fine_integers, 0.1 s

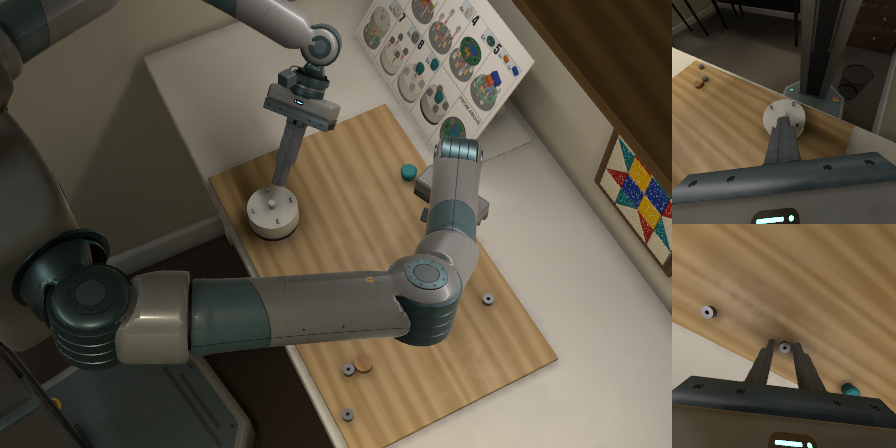R 694 -254 27, -1 0 -100, -20 98 0, 35. L 507 5 99, -64 -31 -71, -43 90 0, 0. Base. Camera 34 -846 1534, 30 42 -86, 79 -61 -2
69402,-25397,2715,3107,-31196,-48,3478,50716,544,9904,5264,-23076,2191,0,0,0,0

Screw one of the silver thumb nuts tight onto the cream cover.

69365,-25355,2368,3116,-31219,-45,3479,50685,536,9920,5260,-23075,2196,0,1,-1,1
